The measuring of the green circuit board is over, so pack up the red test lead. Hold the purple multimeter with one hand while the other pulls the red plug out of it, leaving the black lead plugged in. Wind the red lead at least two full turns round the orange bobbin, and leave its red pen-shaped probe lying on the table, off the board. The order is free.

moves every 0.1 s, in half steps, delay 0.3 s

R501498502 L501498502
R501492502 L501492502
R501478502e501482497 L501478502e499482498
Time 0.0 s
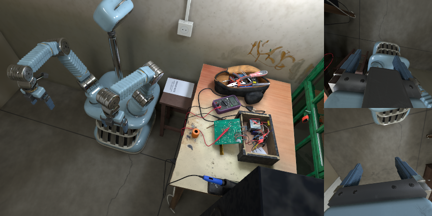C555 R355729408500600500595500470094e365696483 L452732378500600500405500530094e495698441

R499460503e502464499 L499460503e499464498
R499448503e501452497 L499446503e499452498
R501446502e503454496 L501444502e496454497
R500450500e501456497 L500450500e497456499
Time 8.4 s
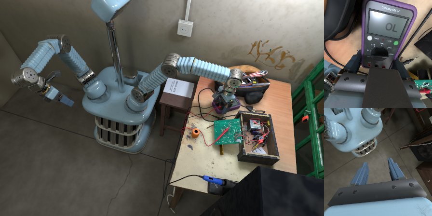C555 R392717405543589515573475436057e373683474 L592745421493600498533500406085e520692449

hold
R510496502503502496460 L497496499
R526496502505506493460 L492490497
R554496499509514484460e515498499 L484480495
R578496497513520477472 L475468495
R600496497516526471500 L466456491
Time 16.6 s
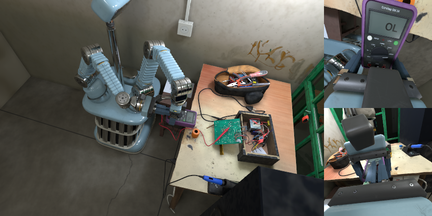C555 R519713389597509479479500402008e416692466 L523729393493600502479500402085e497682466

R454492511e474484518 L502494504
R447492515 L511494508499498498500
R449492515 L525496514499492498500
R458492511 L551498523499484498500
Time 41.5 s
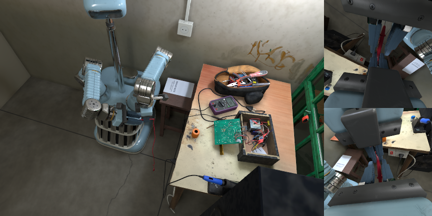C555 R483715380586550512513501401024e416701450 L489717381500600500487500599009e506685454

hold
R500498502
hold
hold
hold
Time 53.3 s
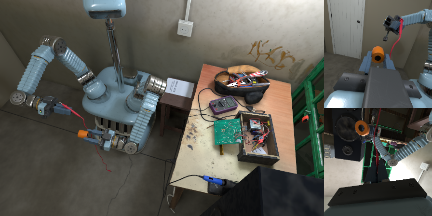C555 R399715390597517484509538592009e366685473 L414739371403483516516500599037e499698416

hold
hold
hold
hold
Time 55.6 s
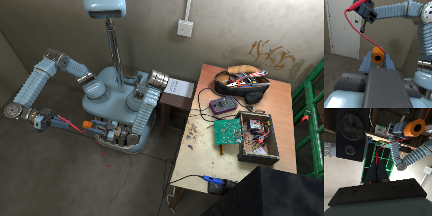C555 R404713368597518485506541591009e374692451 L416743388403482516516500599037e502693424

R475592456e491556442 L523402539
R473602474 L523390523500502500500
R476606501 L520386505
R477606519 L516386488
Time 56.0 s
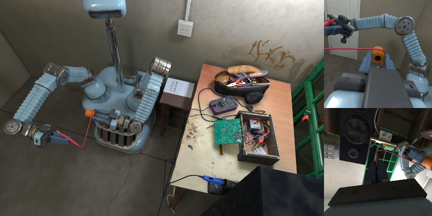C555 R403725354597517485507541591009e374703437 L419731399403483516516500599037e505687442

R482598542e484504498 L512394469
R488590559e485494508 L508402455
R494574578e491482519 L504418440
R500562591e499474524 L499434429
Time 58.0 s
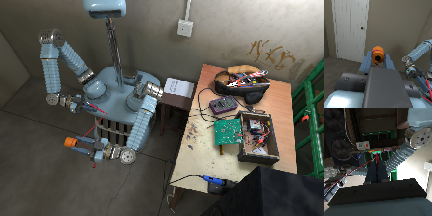C555 R420746418597518483516504599009e358684488 L414712344403482517517500598037e495703408

R499386478527504493500 L485606520
R493390465527506493500 L488600533
R491398446527506493500 L490594545
R493408434527504493500 L493586556e497512492
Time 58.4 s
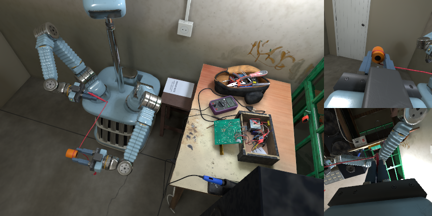C555 R423727420597518484519488597009e346688503 L410731342403482517517500599037e493711400

R496420421527504493500 L498576564
R495432413525504493500 L501562571
R493444402525506493500 L504550579
R490458394527506493500e585494392 L507540586
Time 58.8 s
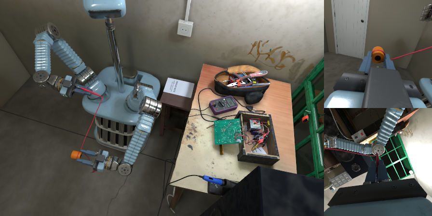C555 R421706412597518484521469593009e351686498 L407751348403482516517500599037e493715397

R489472388527506493500 L508526590
R491484386527506493500 L512514590
R489500386525506493500 L512500590
R493514388525506493500 L515488587
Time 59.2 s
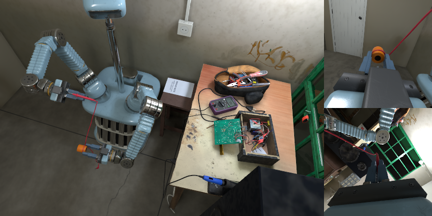C555 R420692391597518484523450584009e366683481 L408765365403482516516500599037e495714398

R490528392525506493500 L517472585
R488540395527506493500 L519460583
R479554402527506493500 L520446577
R474566410527506493500e493584400 L521434571
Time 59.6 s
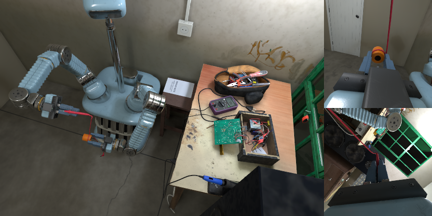C555 R418692369597518484524435572009e376689457 L410767382403483516516500599037e499709403

R470578423529508492500 L522420563
R472586438529508494500 L523412554
R468594453529506494500 L523402541
R466598469529506494500 L521398527
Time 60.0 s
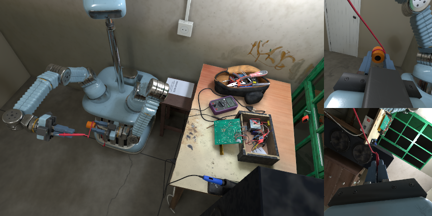C555 R415702349597518484524422558009e376704435 L415757397403483516516500599037e502699416

R461602489531506494500 L519394513
R457600508531508496500e493508493 L516394498
R454596528531506496500 L515396482
R458588545531506496500 L510404469
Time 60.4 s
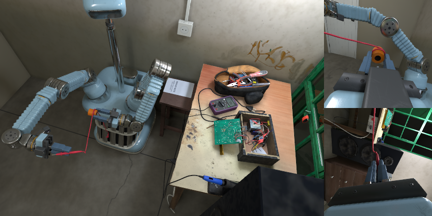C555 R409721339597517484522411539009e372716425 L419739406403483516516500599037e505688439

R464582562531506496500 L508412457
R470576577531506496500 L503418444
R480564590531504496500e502464529 L501430434
R487554599533504496500e506462533 L496442425
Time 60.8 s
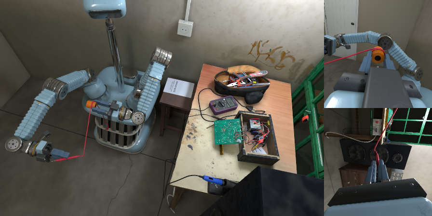C555 R400740343597516483519404518009e371715426 L422720403403483517517500599037e506685454

R498538607533504496500e509456541 L493458418
R507524612535504497500 L489474414
R517506615535502497500 L486494411
R520492612535502497500 L483510413
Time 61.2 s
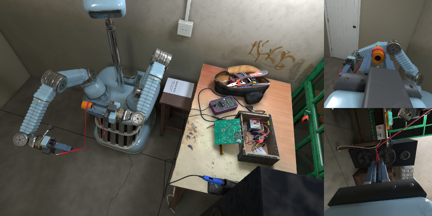C555 R396754359597516482516401496009e371707433 L423706390403483517517500598037e506685450

R521478600533504496500e502448573 L482522421
R523470584529502496500 L482530435
R522468561523500497500 L486532454
R519472543516500498500 L488526468
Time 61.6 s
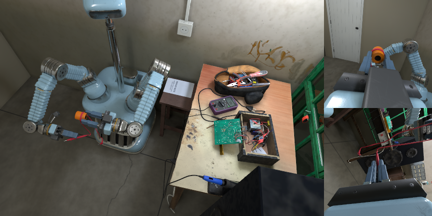C555 R398757381597517482512405472009e371696446 L420704372403483517518500598037e503689434

R513482522 L494514485
hold
R499496504
hold
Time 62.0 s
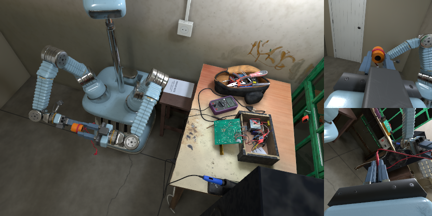C555 R402752394597517483509410457009e370689458 L417710362403483517517500598037e501694423

hold
hold
hold
hold
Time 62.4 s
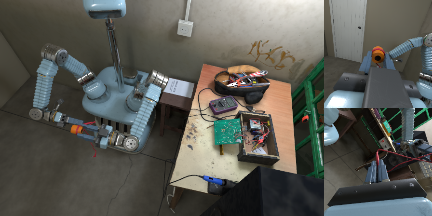C555 R403752395597517484508411456009e370688460 L417711361403483517517500599037e501694422

R511486511506500499500 L497508492
R521474523512502498500 L492524483
R534458533521504497500 L487544476
R540444535525504495500 L483558476
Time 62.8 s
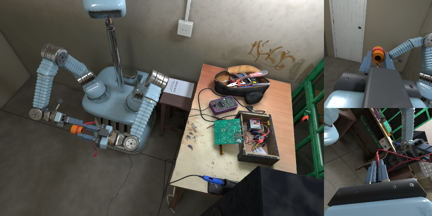C555 R403752395597517484509411456009e370688460 L417711361403483517517500599037e501694422

R535430529529504496500 L483570480
R523420521533506494500 L483578488
R509414507535506495500e481494556 L486582502
R499412494535506493500e489496535 L486582514
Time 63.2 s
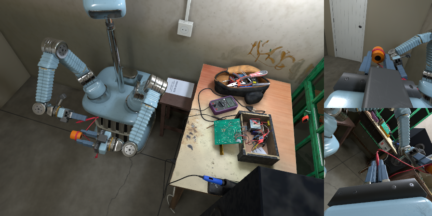C555 R407746399597517483506416447009e369685470 L415717357403483517517500599037e500698416

R493416477535506493500 L490578529
R491424462535506493500 L493572539
R495436449533506492500 L497560550
R496448437533506492500 L501550557
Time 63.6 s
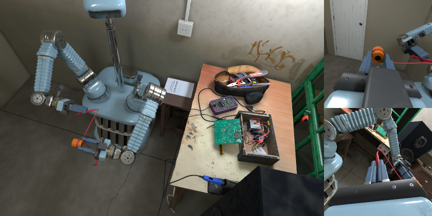C555 R411729402597518484501432427009e364683482 L412735356403482516517500599037e498704408

R495460429535508493500 L504536565
R492474424535508493500 L505522569
R490488424535508493500e538524414 L509508572
R490502426535506493500 L511494570
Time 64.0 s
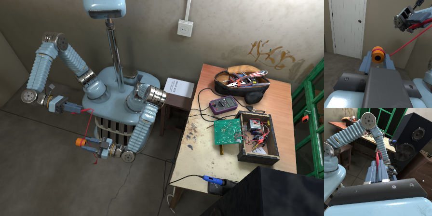C555 R410716392597518484495451413009e369683477 L411748365403482516516500599037e499705407

R487514430535508493500 L514480564
R484526435533508492500 L514470560
R479534445533508492500 L515458554
R478542455533508494500 L514450546
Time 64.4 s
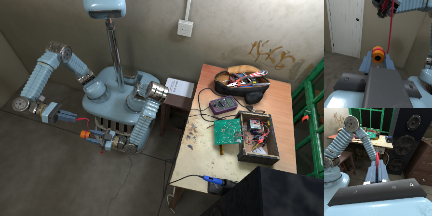C555 R408713376597518485489475404009e376687460 L413752379403483516516500599037e501701412

R476548469535508495500 L513442536
R478552481535508495500e501528462 L513440526
R477554493533508494500e495520473 L512438514
R477556505533508494500e482512485 L511436506
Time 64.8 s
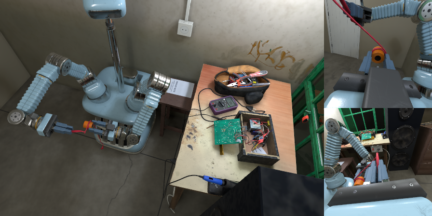C555 R404720365597518485484499401009e376695447 L416745389403483516516500599037e504695423

R476552517535508495500e476504497 L509436495
R478548529535506495500 L506440487
R485542538535506495500 L505446476
R488538545535506495500 L504454470
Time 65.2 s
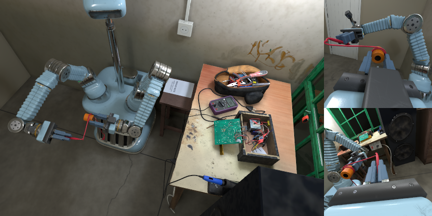C555 R400731362597517484480523405009e375698442 L418733392403483516517500599037e505689435

R493528552535506495500 L500460466
R499522556535506497500 L497468463
R507512557535506497500 L495478461
R511504558537506495500 L495488459
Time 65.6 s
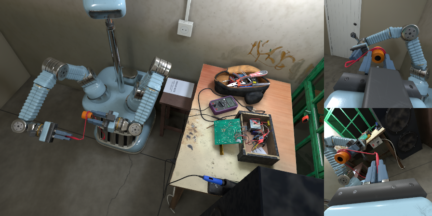C555 R397741369597517483477547415009e372697444 L419723388403483517517500599037e505688438

R513494556537504495500e505476539 L493496459
R513488554535504495500e504476543 L491504460
R516478548535504495500e502478545 L491512464
R514472544535506495500e498478548 L490518470
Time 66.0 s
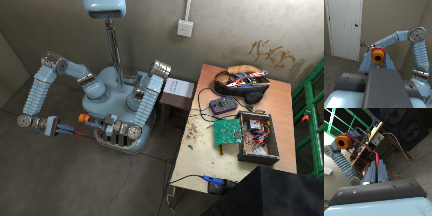C555 R397744380597517483476567430009e371693451 L419718380403483517517500598037e504689434

R515468536535506497500 L491522475
R516466528533506496500 L492524483
R515464520531504494500 L494526487500498500500
R514466516529504494500 L493524493
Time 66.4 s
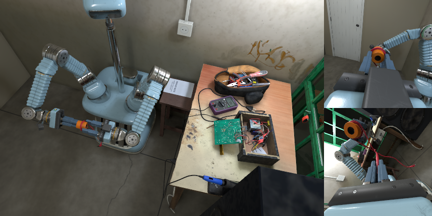C555 R400741389597517484477583449009e372688461 L417721372403483517517500598037e503693426

R509472509523502495500 L494520497
R507478505516502498500 L496514499
hold
hold
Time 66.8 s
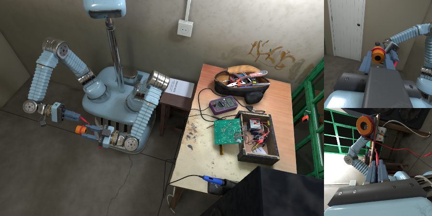C555 R403736393597518484478592468009e370685469 L416726369403483516517500599037e502695421

R500496502500500498500
hold
hold
R502498502
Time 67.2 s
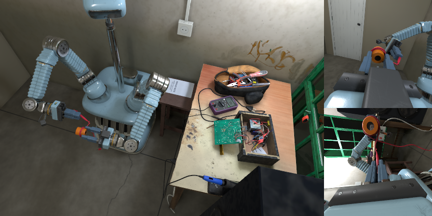C555 R404732394597518484479595477009e370684471 L415729369403483516516500599037e502696420

hold
hold
hold
hold
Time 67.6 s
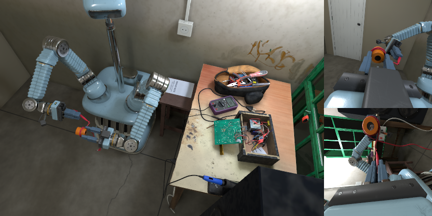C555 R404732394597517484479595477009e370684470 L415729369403483516516500599037e502696420

hold
hold
hold
hold
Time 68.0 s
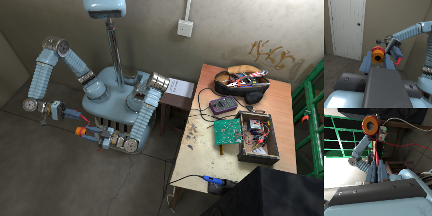C555 R404732394597517484479595477009e370684470 L415729369403483516516500599037e502696420

hold
hold
hold
Le519512492
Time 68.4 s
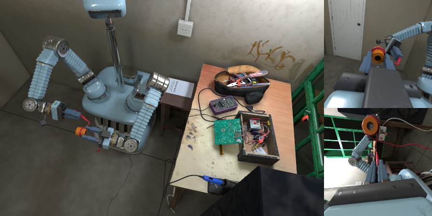C555 R404732394597517484479595477009e370684470 L415729369403483516516500599037e502696420

Le532518490
Le538522489
Le534522490
Le536524489
Le536526489
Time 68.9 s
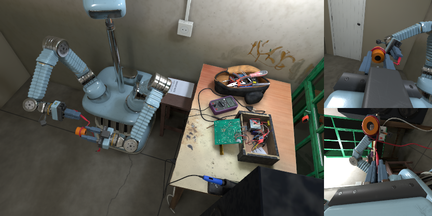C555 R404732394597517484479595477009e370684470 L415729369403483516516500599037e505697419

Le538530487
L500498502e540534485
L502498502e540534487
R510500503496498503500 L512498504499498496500
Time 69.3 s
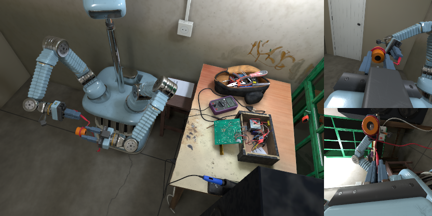C555 R404732394597517484479595477009e370684470 L415729369403483516516500599037e512702418

R521504507489498507500 L526498505499498492500
R533506510485496508500 L535496509497496490500
R537508509483498510500 L539498509498496488500
R543508510481496510500 L543498510498494486500
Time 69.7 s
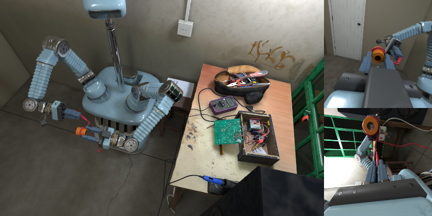C555 R405733394597518484479595477009e370684471 L416729369403483516516500599037e519707417

R545508510480496512500 L547498510498494484500
R551510509478494511500e517496510 L553498509498492482500
R556510507478494511500e521496509 L557498510498494482500
R562512506476494513500e521496507 L563498510499494480500
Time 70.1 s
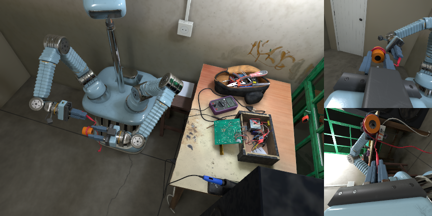C555 R412735395596522484474590465009e371683474 L423729370401492513513500599037e519700425

R566512507476494513500e521496509 L565498511497492477500
R572510507476492515500 L569498511497492475500
R576510506474492515500 L573498512499492476500
R582508505474492515500 L577496510499492474500
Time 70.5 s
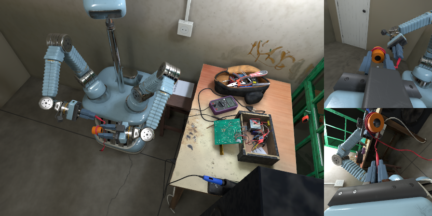C555 R423737397595527484469581451009e374683476 L435729372400505508508499600037e515693437

R586510505474492515500 L581496511500492472500
R592508506472490514500 L585496513500492470500
R600506507472490516500e554500503 L591496514500492470500
R606502508472490514500e560502504 L595496515500490468500
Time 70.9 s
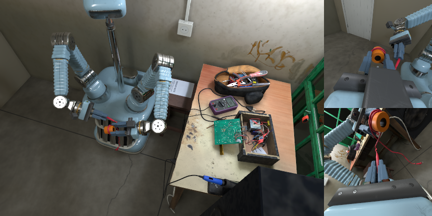C555 R436740397593533484465570438009e379682477 L448730373402520502502500600037e507687447

R616502509472488516500e566504505 L601496515500490466500
R618500510472488516500e568508503 L603494514503490464500
R620498508472490516500e572512503 L603494512503492464500
R622496506472490512500e574516502 L606496510505490462500
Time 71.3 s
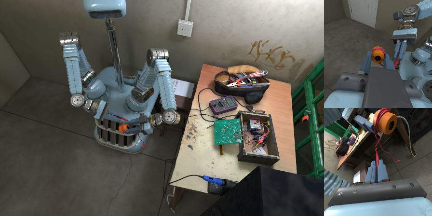C555 R455742398590540484462553424009e389682478 L465729376408539497496500600037e501683453

R621496502473490508500e575520496 L600498507505490462500
R615496497471490506500e574524492 L595498502505490462500
R610494492471490504500e572528491 L589498496505492462500
R608492492471490504500e570532491 L586500491507490461500
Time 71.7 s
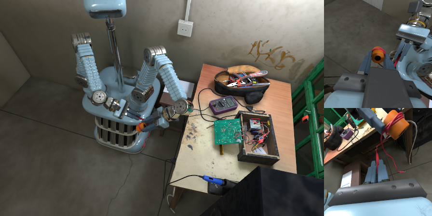C555 R482742399586548482465530412009e403684479 L488729378423563491488500599037e498683455

R604490490471492504500e570534491 L582502491507490459500
R600488491477496503500e566536493 L578502490507490459500
R596486491486500502500e566540493 L574504488507492459500
R592486490494506501500 L573508485509492461500
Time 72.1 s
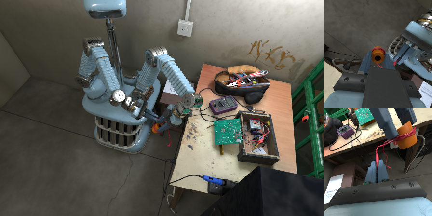C555 R505742398585548479470511405009e418689477 L507730378442581490481499598037e501683453

R586488489498508500500 L567508485509492463500
R582490489500510498500 L565508484506492467500
R577492486500510498500 L563508482506492473500
R570492487500510498500 L559510482505492478500
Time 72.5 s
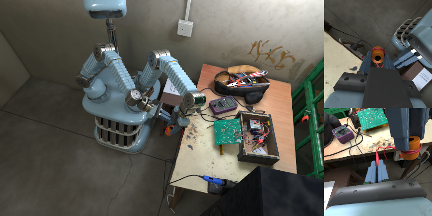C555 R524741396584548474471500404009e430697476 L522731376467594493475499597037e505685451

R567496485500510498500 L555510481504492482500
R560498486498510498500 L551510482504492484500
R556500485498508500500 L547510484504494486500
R552500489500508500500 L544510486504494488500
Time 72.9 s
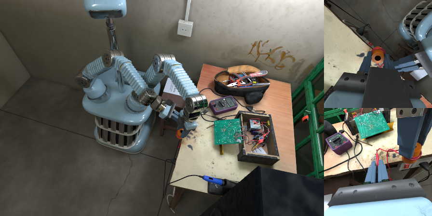C555 R540740393582548469465500407009e441706473 L535734372487599496469499595037e511688447

R548502488500508500500 L540508485503494490500
R544502490498508498500 L536508487503494494500
R536504491498508498500 L530506488501496494500e531524480
R523508495 L521508493e526518489
